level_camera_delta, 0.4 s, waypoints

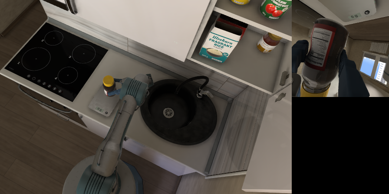R -151 1218 549, -93 31 -21, 22 -2 -98, 81. Camera 1414, 6 92 40, 100 -6 0

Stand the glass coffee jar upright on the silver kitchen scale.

R472570511501487500490
